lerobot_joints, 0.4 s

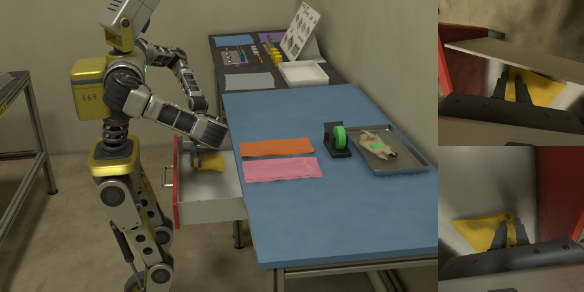R joints 60 4 -105 96 64 -66 9, 253 93 792, -13 19 -97, -99 2 14, 18. L joints 58 55 -103 122 61 -65 -18, 254 180 792, -13 -10 -99, 99 -2 -13, 19. Torso joints 463. Base. Camera 239 -1640 1713, 6 90 -44, 99 -9 -6
{"right_j1.pos": 60.3, "right_j2.pos": 4.5, "right_j3.pos": -104.8, "right_j4.pos": 96.1, "right_j5.pos": 64.2, "right_j6.pos": -66.1, "right_j7.pos": 9.2, "right_grip.pos": 16, "left_j1.pos": 57.7, "left_j2.pos": 54.7, "left_j3.pos": -103.0, "left_j4.pos": 121.8, "left_j5.pos": 60.8, "left_j6.pos": -65.4, "left_j7.pos": -17.8, "left_grip.pos": 17, "t1.pos": 463.0, "forward.pos": 0.0, "left.pos": 0.0, "turn_left.pos": 0.0}

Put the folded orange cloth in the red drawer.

{"right_j1.pos": 59.8, "right_j2.pos": 4.1, "right_j3.pos": -105.5, "right_j4.pos": 98.0, "right_j5.pos": 62.3, "right_j6.pos": -66.8, "right_j7.pos": 12.0, "right_grip.pos": 16, "left_j1.pos": 56.7, "left_j2.pos": 55.9, "left_j3.pos": -103.5, "left_j4.pos": 124.1, "left_j5.pos": 58.3, "left_j6.pos": -65.2, "left_j7.pos": -16.0, "left_grip.pos": 17, "t1.pos": 463.0, "forward.pos": 0.0, "left.pos": 0.0, "turn_left.pos": 0.0}
